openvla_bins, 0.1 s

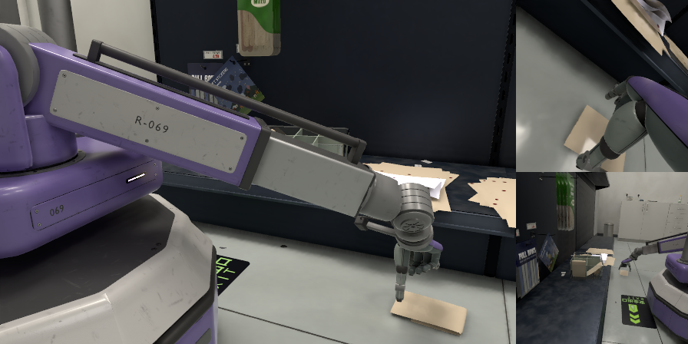R 304 222 865, 1 96 28, 53 -25 81, 65, tips 15 -10 122, 16 103 118, 6 36 87, -8 31 78, -19 32 72. Camera 534, -2 -96 -29

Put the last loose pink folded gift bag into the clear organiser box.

128 134 130 127 128 129 178 128 128 128 128 128 128 128 128 128 128 128 128 128 128 127
